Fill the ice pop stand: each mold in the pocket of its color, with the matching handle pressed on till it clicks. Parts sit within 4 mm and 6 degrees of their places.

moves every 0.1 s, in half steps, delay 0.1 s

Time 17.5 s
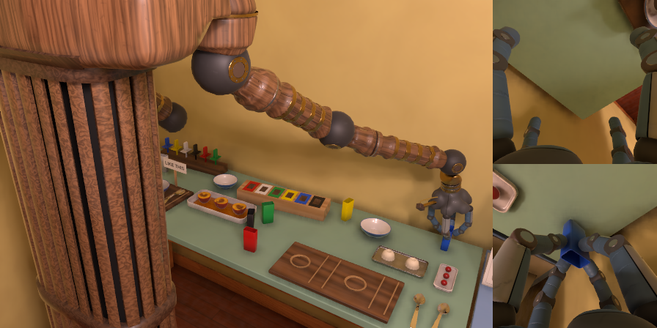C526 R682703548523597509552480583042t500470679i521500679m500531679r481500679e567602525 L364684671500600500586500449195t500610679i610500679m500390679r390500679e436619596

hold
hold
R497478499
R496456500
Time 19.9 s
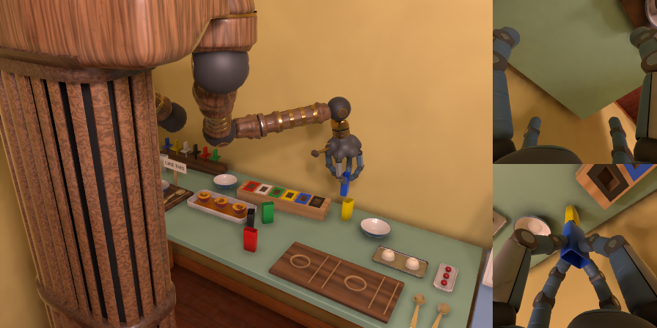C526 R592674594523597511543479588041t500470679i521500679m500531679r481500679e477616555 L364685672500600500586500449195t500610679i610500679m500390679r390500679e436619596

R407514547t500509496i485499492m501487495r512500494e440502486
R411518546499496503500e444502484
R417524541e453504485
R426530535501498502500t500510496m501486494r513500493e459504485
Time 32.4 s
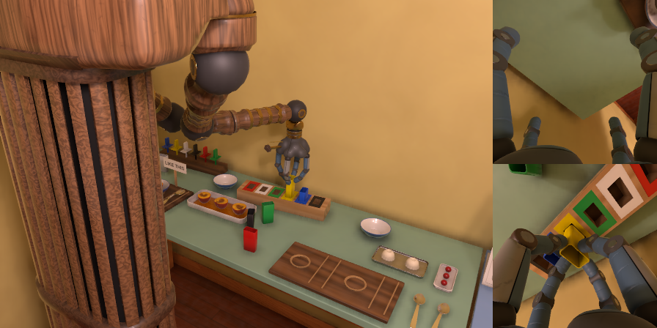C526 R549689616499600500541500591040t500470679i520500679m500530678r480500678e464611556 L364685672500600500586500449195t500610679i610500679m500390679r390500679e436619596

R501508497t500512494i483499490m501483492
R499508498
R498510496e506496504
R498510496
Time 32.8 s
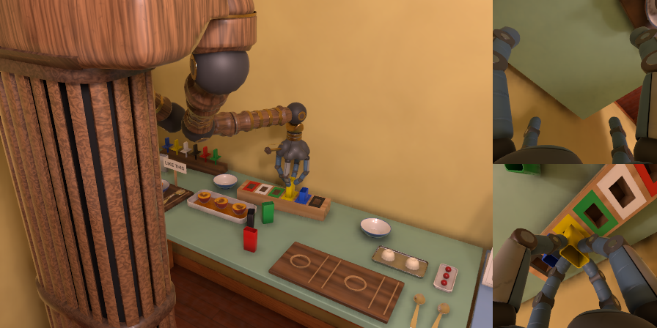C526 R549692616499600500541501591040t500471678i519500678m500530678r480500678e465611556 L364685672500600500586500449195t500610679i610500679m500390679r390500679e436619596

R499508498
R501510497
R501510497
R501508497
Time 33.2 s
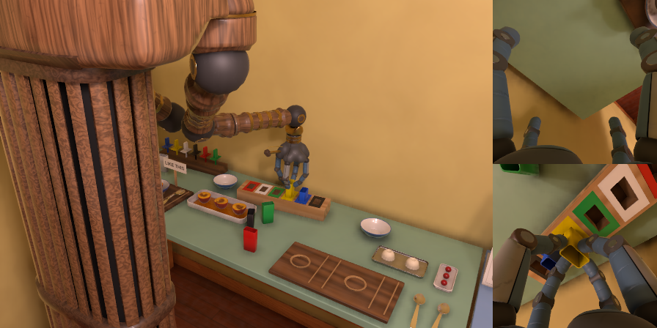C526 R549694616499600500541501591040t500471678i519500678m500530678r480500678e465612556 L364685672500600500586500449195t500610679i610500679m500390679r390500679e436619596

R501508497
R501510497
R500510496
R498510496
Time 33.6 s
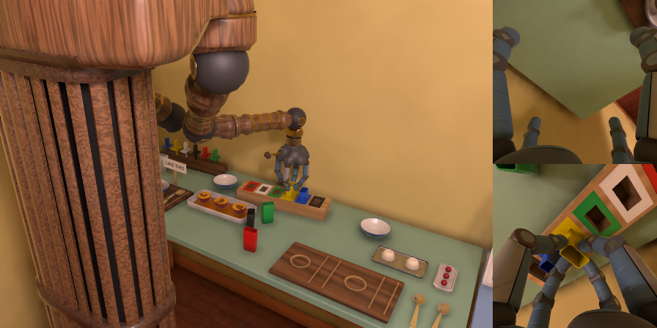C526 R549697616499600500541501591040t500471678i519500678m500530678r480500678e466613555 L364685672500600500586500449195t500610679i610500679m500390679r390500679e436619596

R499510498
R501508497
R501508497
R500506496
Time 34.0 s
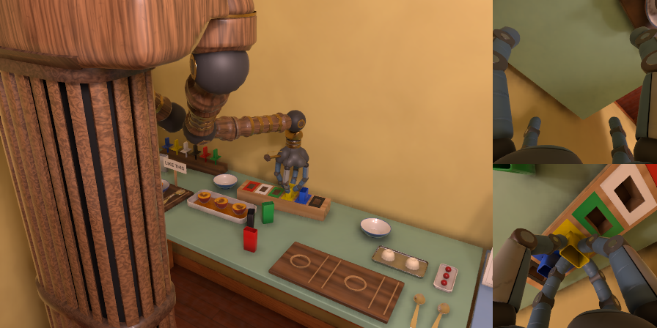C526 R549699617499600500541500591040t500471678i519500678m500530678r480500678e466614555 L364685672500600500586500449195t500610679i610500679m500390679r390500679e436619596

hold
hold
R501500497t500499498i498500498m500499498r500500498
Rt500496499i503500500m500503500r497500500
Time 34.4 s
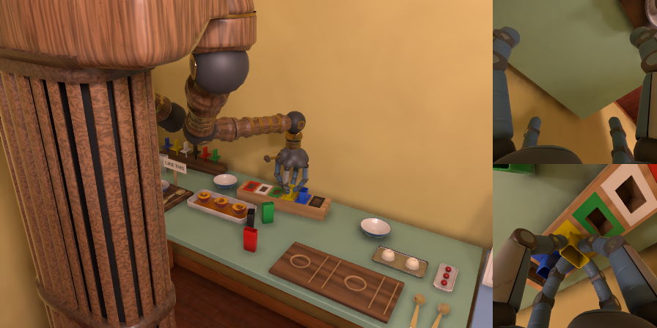C526 R549699616499600500541500591041t500470678i520500678m501531678r480500678e466614554 L364685672500600500586500449195t500610679i610500679m500390679r390500679e436619596

Rt500495499i503500500r497500500
Rt500495499i503500500m500503499r497501500
Rt500495501i503501500m500503500
Rt500498501i503501500m500504500
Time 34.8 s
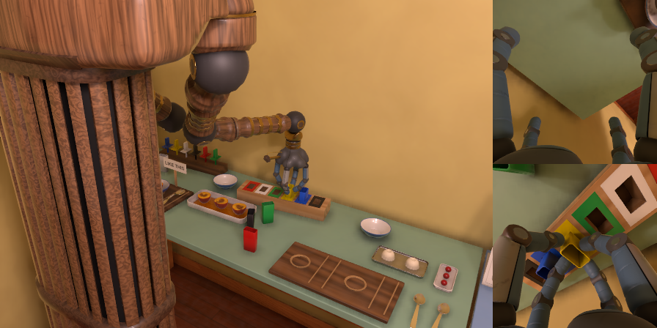C526 R549700616499600500541500591051t500463677i524500678m501534677r479500677e466614554 L364685672500600500586500449195t500610679i610500679m500390679r390500679e436619596

Ri504500500m500504501r497501500
Ri502500500r496501500
hold
Rr494500502
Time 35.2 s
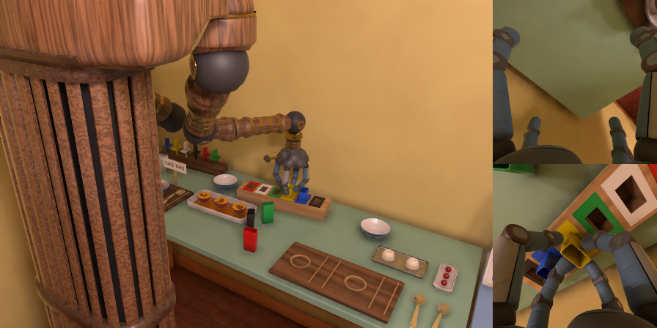C526 R549699616499600500541500591055t500463678i527500678m501538678r479500675e466614554 L364685672500600500586500449195t500610679i610500679m500390679r390500679e436619596

Rr493500503
Rr492500503
Rr492500503
hold
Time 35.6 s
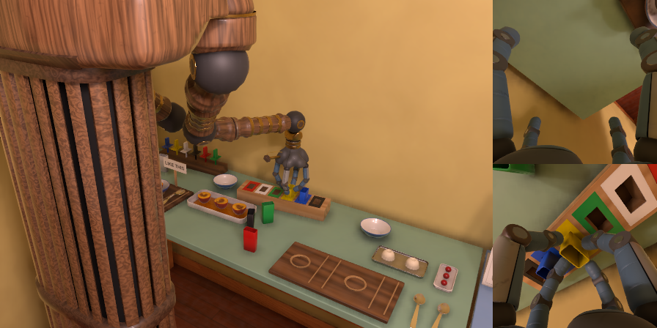C526 R549699617500600500541500591055t500463678i527500678m501538678r476500676e466614554 L364685672500600500586500449195t500610679i610500679m500390679r390500679e436619596

Rr492499503
hold
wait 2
R502482495
R499460492501498502500
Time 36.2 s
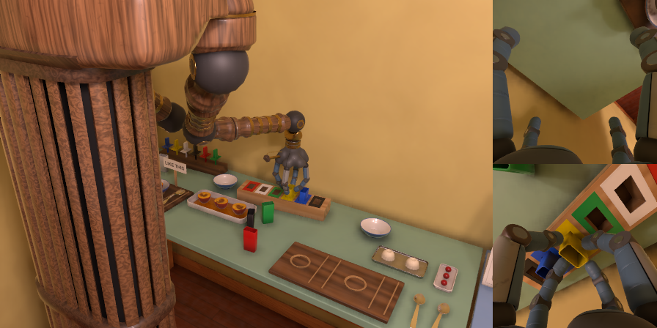C526 R549698616500600500541500591055t500463678i527500678m501538678r471500678e466614555 L364685672500600500586500449195t500610679i610500679m500390679r390500679e436619596

R482448477501496502500r498500501e472488501
R463448457500494500500r502501500e451496486
R446460438500490500500t500500501m499500501r504501500e436514466
R434474424500486500500e429524449
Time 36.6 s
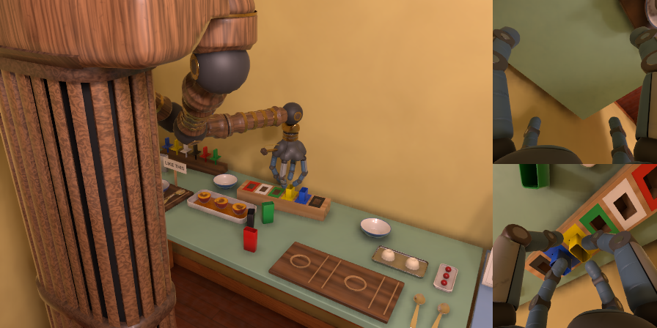C526 R542687608500600501536499593056t500463678i527500678m501538678r470500679e454614550 L364685672500600500586500449195t500610679i610500679m500390679r390500679e436619596

R429488417498486501500r502500500e429528438
R429494417498486501500m500499500e434528434
R431502416498486501500e436528429
R430506419498486501500e439524426
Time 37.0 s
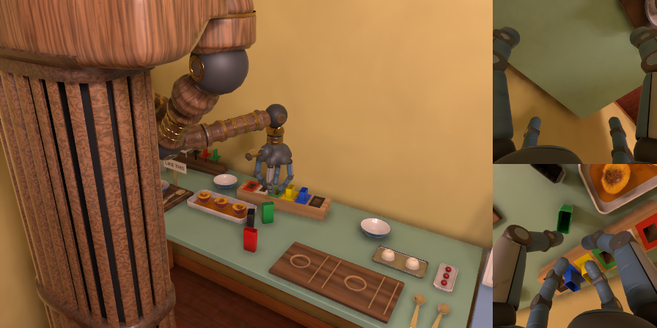C526 R526686590500600501526498597055t500463679i527500678m500537679r472500679e437621534 L364685672500600500586500449195t500610679i610500679m500390679r390500679e436619596

R433512422496486502500e445520425
R438516428496488502500e454514430
R451522440498490501500e463510442
R464526454498492501500
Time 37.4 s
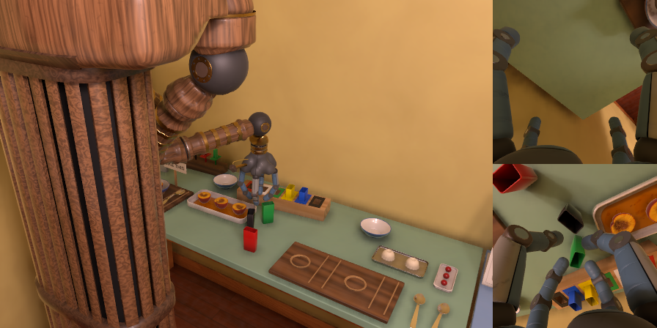C526 R513689575501600501517499599055t500463679i527500678m500537679r472500679e425625517 L364685672500600500586500449195t500610679i610500679m500390679r390500679e436619596

R478526472e483498481
R488524486499498503500e490488502
R495514493e496492506
Re500498504
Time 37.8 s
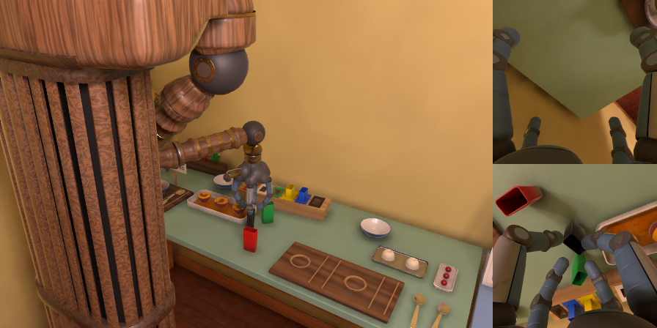C526 R509694571500600500514500599055t500463679i527500678m500537679r472500679e422624514 L364685672500600500586500449195t500610679i610500679m500390679r390500679e436619596

hold
hold
R499508498500498500500
R498516501500494500500
R500520500
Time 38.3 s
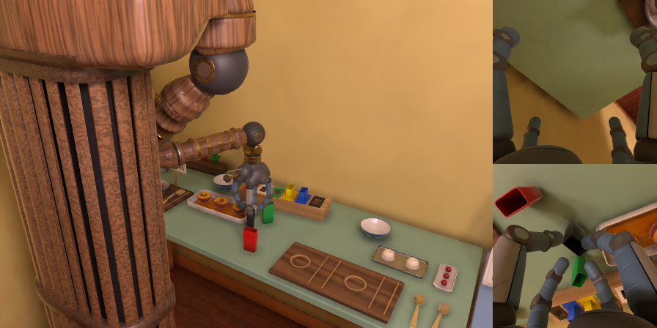C526 R509695571500600500513500599055t500463679i527500678m500537679r472500679e423624513 L364685672500600500586500449195t500610679i610500679m500390679r390500679e436619596

R501520497
R500520496
R501518497
R501512497
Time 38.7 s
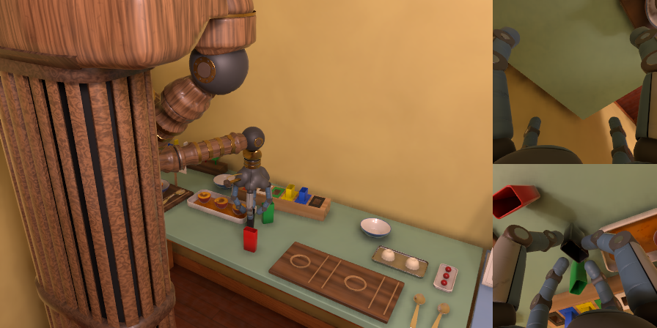C526 R509700571500600500512500599055t500463679i527500678m500537679r472500679e423625512 L364685672500600500586500449195t500610679i610500679m500390679r390500679e436619596

hold
R499498498
hold
Rt500503500i498500501m500497500r503500500
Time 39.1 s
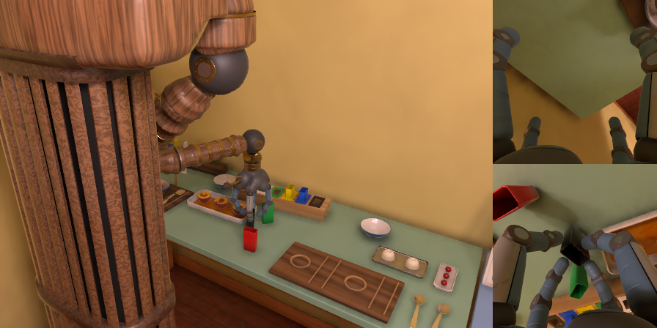C526 R509701571500600500512500599055t500463679i527500678m500537679r472500679e423625512 L364685672500600500586500449195t500610679i610500679m500390679r390500679e436619596

Rt500506500i496500501m500495500r506500500
Ri495500500m500495500
Rt500506500i494500500m500494500r506500500
Rt500506500i494500500m500494500r506500500
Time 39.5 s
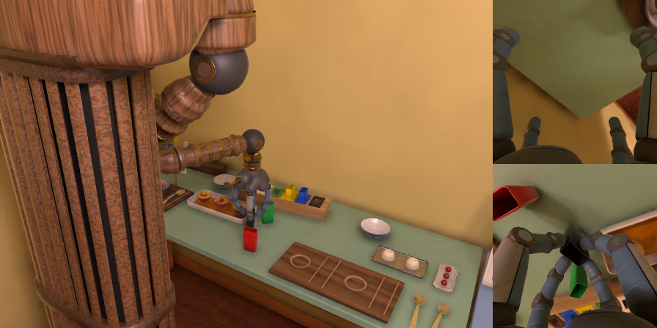C526 R509701572500600500512500599045t500468679i523500679m500533679r477500679e423625512 L364685672500600500586500449195t500610679i610500679m500390679r390500679e436619596

Rt500501500i499500500m500499500r506500500
Rt500504498i495500497m500495497r505500497
Rt500509495i488500493m500488494r511500493
Rt500510495i485500492m500485493r513500492
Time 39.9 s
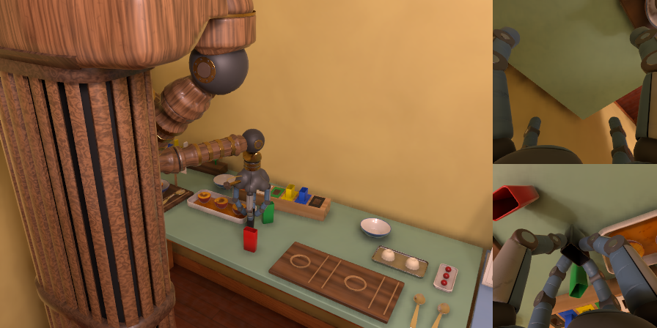C526 R509701572500600500512500599042t500470679i522500680m500531679r480500680e423625512 L364685672500600500586500449195t500610679i610500679m500390679r390500679e436619596

R501496497
R501480497
R501460497
R506438500
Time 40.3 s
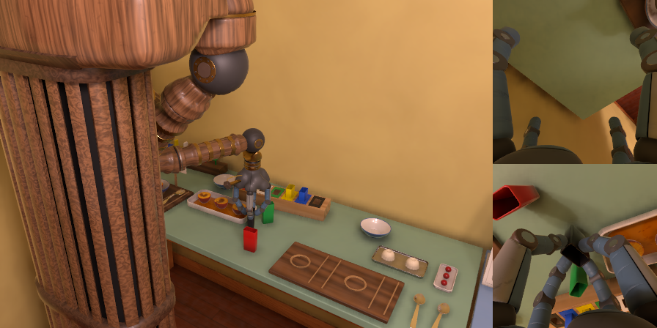C526 R509698572500600500512500599041t500471679i521501679m500531679r481500679e423625513 L364685672500600500586500449195t500610679i610500679m500390679r390500679e436619596

R512420504500502500500e492464549
R529412512500504500500t500510495i485499492m500484493r514499492e498446579
R548412521500506500500t500511495i483499491m500483492r516499491e522458584
R563422528498508501500t500513494i481500490m500481491r517500490e547474582
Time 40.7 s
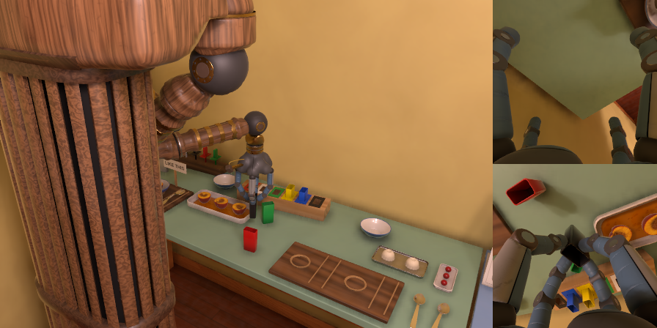C526 R514680574500600501514499599040t500471679i521500679m500531679r481500679e423616526 L364685672500600500586500449195t500610679i610500679m500390679r390500679e436619596

R576434531498510501500e553458597
R587448538500512500500e559442606
R591460542502514499500e571454592
R594474543501514497500e581472575
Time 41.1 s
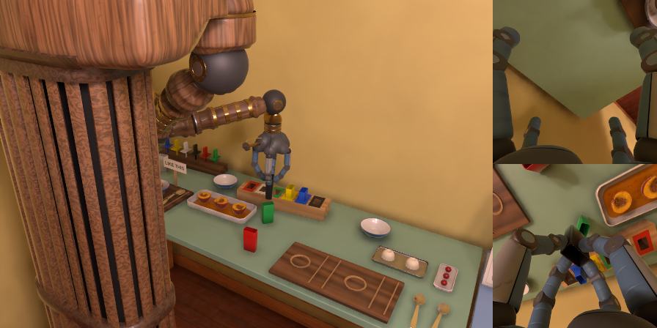C526 R531667582499600500522500598040t500471679i521500679m500531679r481500679e437606547 L364685672500600500586500449195t500610679i610500679m500390679r390500679e436619596

R596486543501514497500e587480564
R597500542501512497500e592482555
R596512545502512499500
R594524543502514499500
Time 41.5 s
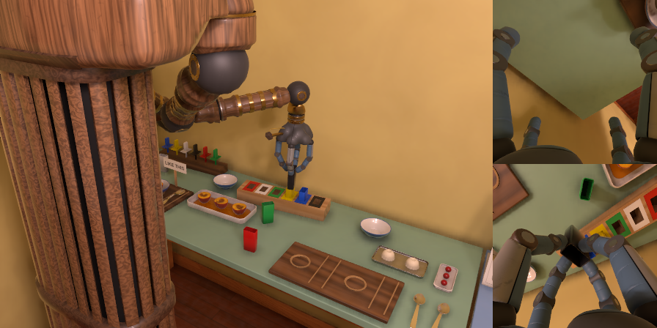C526 R552665593499600499532501595040t500471679i521500679m500531679r481500679e457602560 L364685672500600500586500449195t500610679i610500679m500390679r390500679e436619596

R590538539501512497500
R575552534504510498500
R559560528504508498500
R540560518503506497500
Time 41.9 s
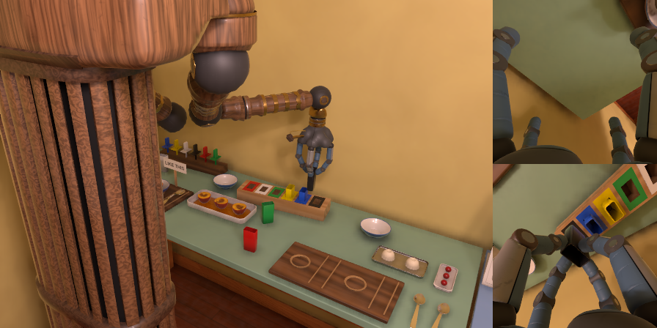C526 R571674602499600499540501592040t500471679i521500679m500531679r481500679e476602564 L364685672500600500586500449195t500610679i610500679m500390679r390500679e436619596

R521556509
R508544503502502499500
R502532499
R501516497
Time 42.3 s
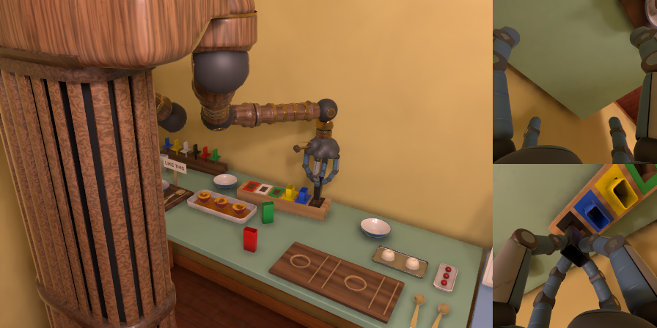C526 R576685604500600499543501591040t500471679i521500679m500531679r481500679e480605563 L364685672500600500586500449195t500610679i610500679m500390679r390500679e436619596

hold
hold
hold
R498500496
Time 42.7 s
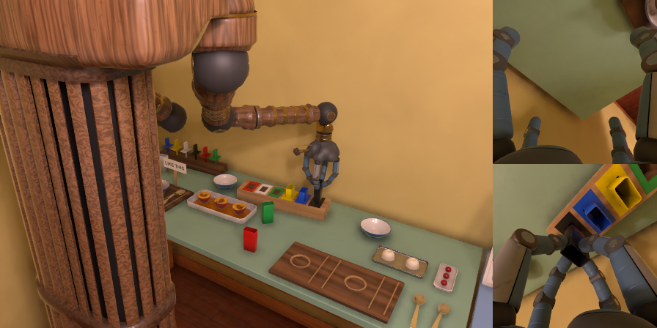C526 R576686604500600500542500591040t500471679i521500679m500531679r481500679e480606562 L364685672500600500586500449195t500610679i610500679m500390679r390500679e436619596

R500502496501500502500
R501502497
R501502497
R499506498
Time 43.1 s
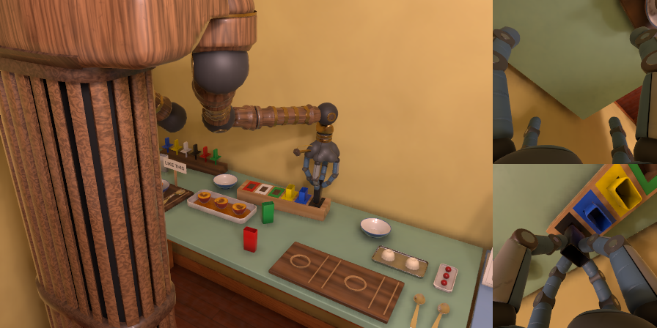C526 R576687604499600500542501591040t500471679i521500679m500531679r481500679e481606562 L364685672500600500586500449195t500610679i610500679m500390679r390500679e436619596

R498508496
R500510496
R501510497
R501510497
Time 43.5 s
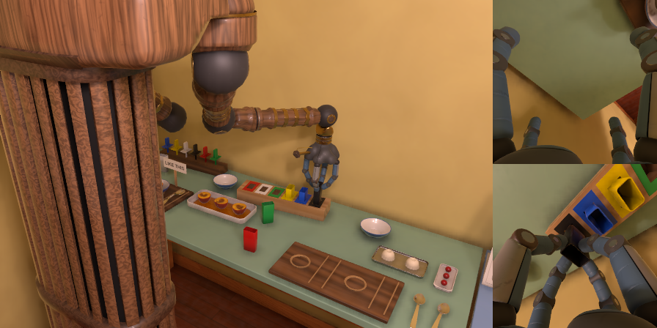C526 R576690604499600500542501591040t500471679i521500679m500531679r481500679e481607562 L364685672500600500586500449195t500610679i610500679m500390679r390500679e436619596

R499510498
R499510498
R500510496
R500510496
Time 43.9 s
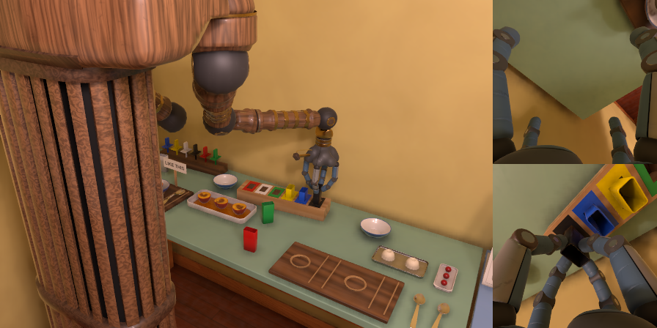C526 R575692604499600500542501591040t500471679i521500679m500531679r481500679e482608561 L364685672500600500586500449195t500610679i610500679m500390679r390500679e436619596

R501510497
R501508497
R501508497
R499510498
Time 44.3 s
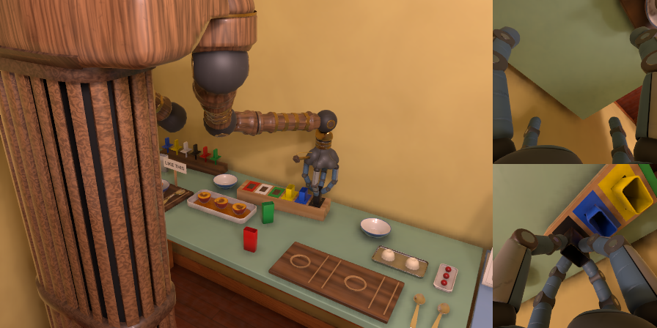C526 R576695604499600500542501591040t500471679i521500679m500531679r481500679e482609561 L364685672500600500586500449195t500610679i610500679m500390679r390500679e436619596

R498510496
R500510496
R501510497
R501510497
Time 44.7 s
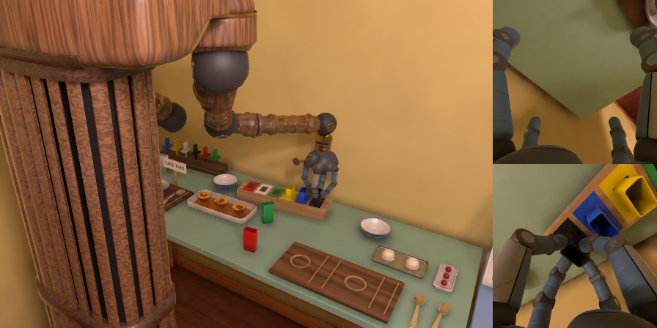C526 R575697604499600500542501591040t500471679i521500679m500531679r481500679e483610560 L364685672500600500586500449195t500610679i610500679m500390679r390500679e436619596

R501508497
R501508497
hold
hold
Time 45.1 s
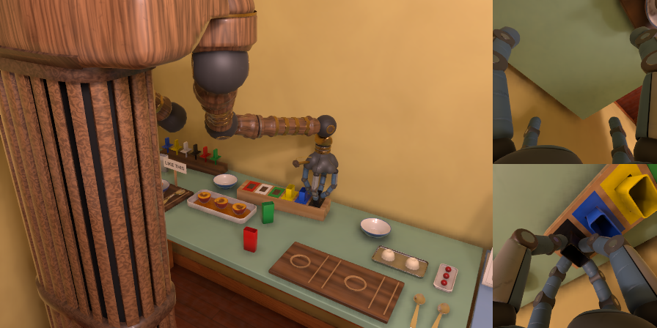C526 R576699604499600500542501591040t500471679i521500679m500531679r481500679e483611559 L364685672500600500586500449195t500610679i610500679m500390679r390500679e436619596

Rt500509496i487500493m501487495r512500494
Rt500496499i503500500m500503500r497500500
hold
Rt500495499i503500500m500503500r497500500
Rt500494500i503500500m500503500r497500500
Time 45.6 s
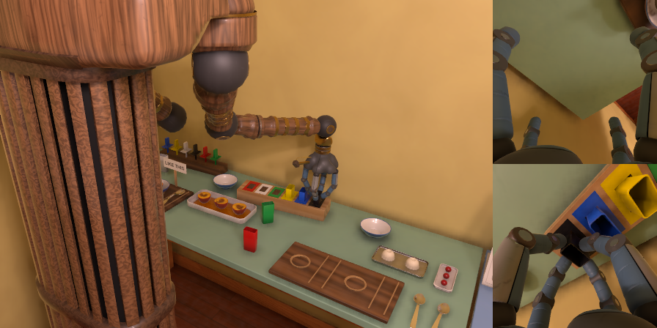C526 R576699604499600500542501591046t500467678i523500679m500533679r478500679e483611559 L364685672500600500586500449195t500610679i610500679m500390679r390500679e436619596

Rt500496501i503500500m500503500r497500500
Rr497500500
Ri502500500r497500500
Ri503500500m500501500
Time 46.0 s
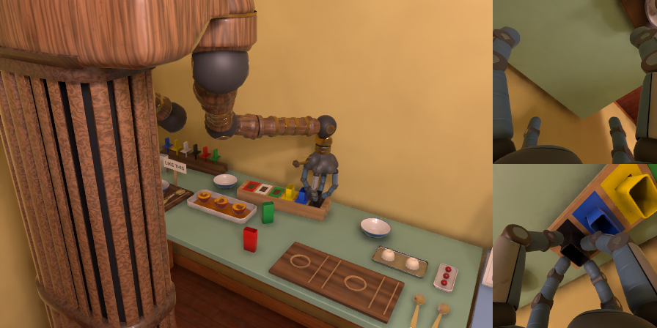C526 R576699604499600500542501591054t500463679i526500679m500536679r475500679e483611559 L364685672500600500586500449195t500610679i610500679m500390679r390500679e436619596

Ri504499501
hold
Ri504499502
Ri503499502
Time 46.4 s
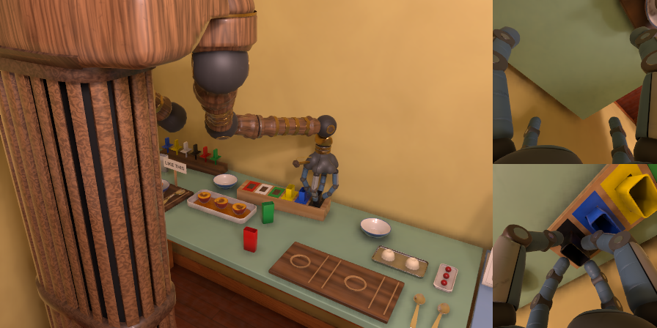C526 R576699604499600500542501591054t500463679i527500679m500537679r474500679e483611559 L364685672500600500586500449195t500610679i610500679m500390679r390500679e436619596

R498498496i502499501
R498480496i501500501
R497460497500502500500i500500501
R479450491500510500500i499500500e475480513
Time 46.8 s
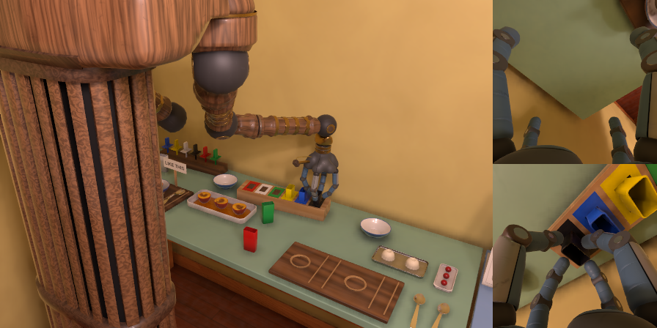C526 R575696604499600500543500590054t500463679i528500680m500537679r473500679e482610560 L364685672500600500586500449195t500610679i610500679m500390679r390500679e436619596

R458452483500520500500i499500499r499500500e452480509
R443462476500528500500e437486500
R432476472500532500500e432490493
R428486473498534501500
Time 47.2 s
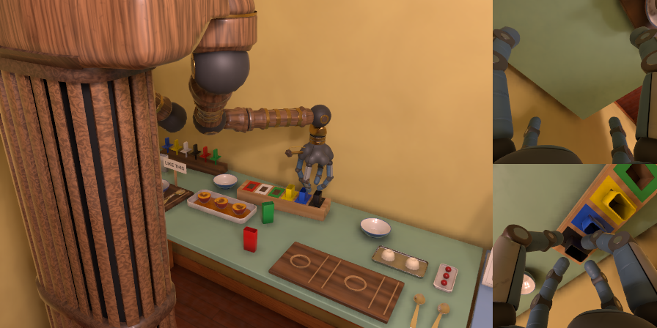C526 R565687600499600501557500582055t500463679i527500679m500537679r473500679e467607560 L364685672500600500586500449195t500610679i610500679m500390679r390500679e436619596

R428492473498534501500
R428498472498534501500
R428500472498536501500
R428504473498536501500
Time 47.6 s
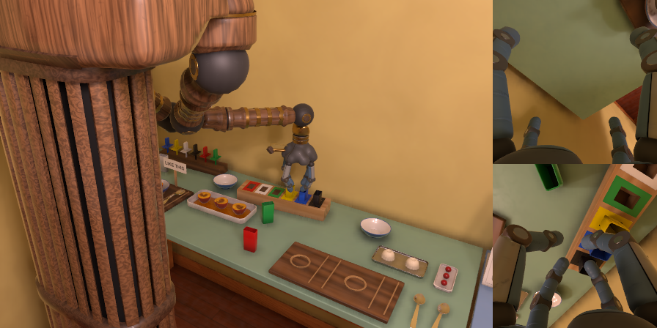C526 R549686594500600501577499564055t500463679i527500679m500537679r473500679e450605555 L364685672500600500586500449195t500610679i610500679m500390679r390500679e436619596

R428508473498534501500e442512464
R433512474498530501500e446518459
R438516476498528501500
R449520480501524502500
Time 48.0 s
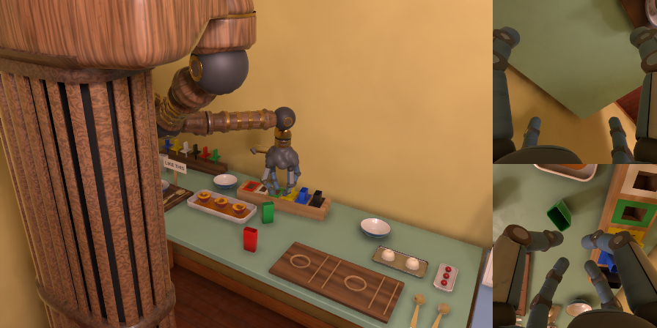C526 R533688589501600500591499542055t500463679i527500679m500537679r473500679e436606547 L364685672500600500586500449195t500610679i610500679m500390679r390500679e436619596

R461524484500518500500
R476524488498512501500
R489520494
R497510497501502502500
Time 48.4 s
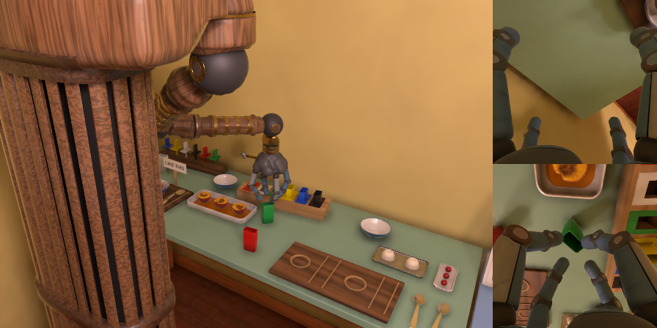C526 R526693586500600500595500530055t500463679i527500679m500537679r473500679e432606544 L364685672500600500586500449195t500610679i610500679m500390679r390500679e436619596

R498502496
R498498496500500500500
hold
R501502497
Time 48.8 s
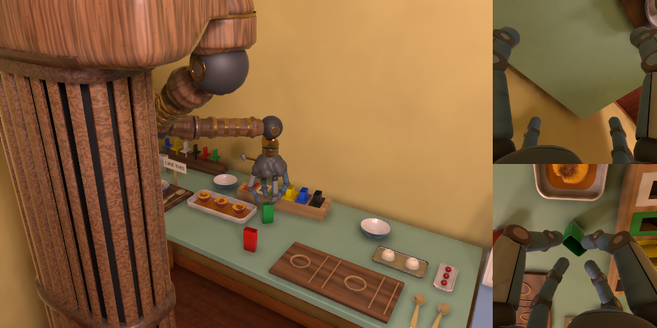C526 R525694586500600500595500530055t500463679i527500679m500537679r473500679e431606543 L364685672500600500586500449195t500610679i610500679m500390679r390500679e436619596

R501518497
R501530497
R501530497
R501522497
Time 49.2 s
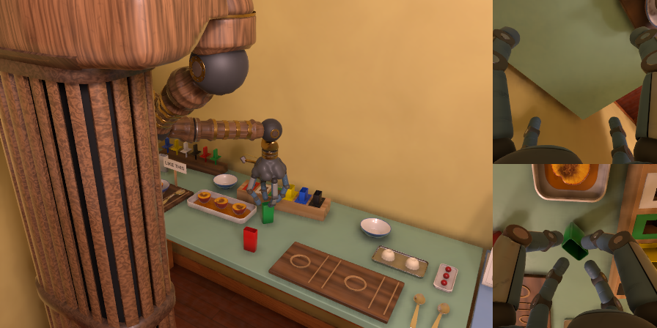C526 R525699586500600500595500530055t500463679i527500679m500537679r473500679e433609542 L364685672500600500586500449195t500610679i610500679m500390679r390500679e436619596

R500512496
hold
hold
hold
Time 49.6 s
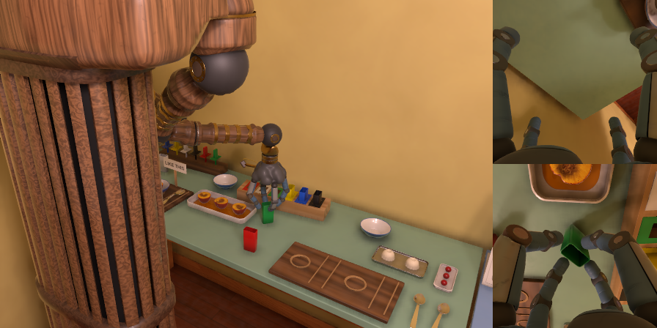C526 R525701586500600500595500530055t500463679i527500679m500537679r473500679e433609542 L364685672500600500586500449195t500610679i610500679m500390679r390500679e436619596

Rt500505500i494500500m500495500r505500500
hold
Rt500505500i494500500m500495500r505500500
R501498497t500505500i494500499m500495500r505500500
Rt500505500i494500499m500495500r505500500
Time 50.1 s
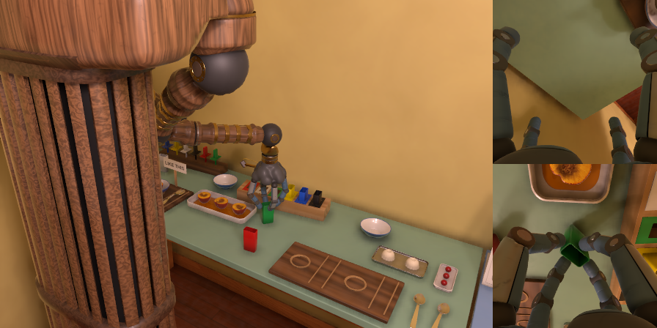C526 R525701586500600500595500530044t500468679i522500679m500532679r477500679e433609542 L364685672500600500586500449195t500610679i610500679m500390679r390500679e436619596

Rt500501500i498500499m500498499r502500499
Rt500505497i491500495m500492496r508500495
Rt500509495i485500492m500485493r514500492
R501496497t500512494i481500489m500482491r518500490
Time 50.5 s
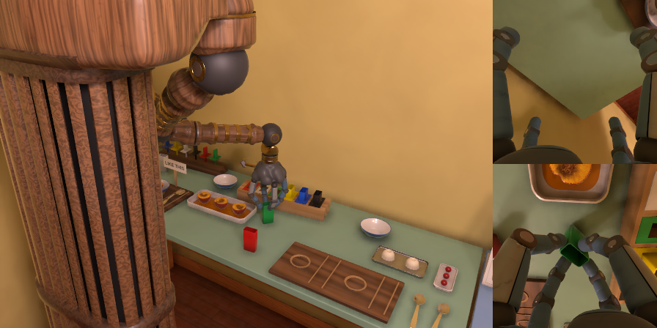C526 R525701586500600500595500530042t500469679i520500679m500531679r479500679e433609542 L364685672500600500586500449195t500610679i610500679m500390679r390500679e436619596

R501480497
R500460500
R504442509500492500500i483500490
R509434522500484500500e510492513
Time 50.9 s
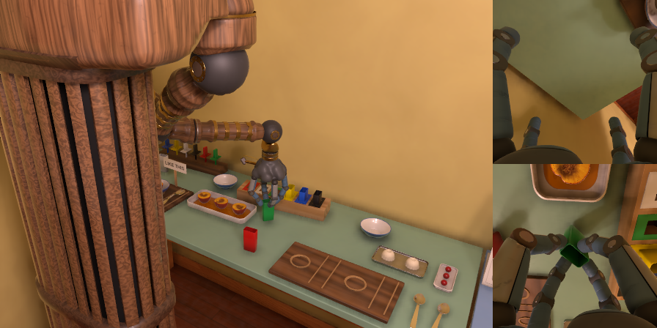C526 R525695587500600500595500531040t500470678i519500679m500530678r480500678e432607543 L364685672500600500586500449195t500610679i610500679m500390679r390500679e436619596

R513444536500476500500e523500514
R515458546500468500500
R518472549500464500500
R517480551500464500500
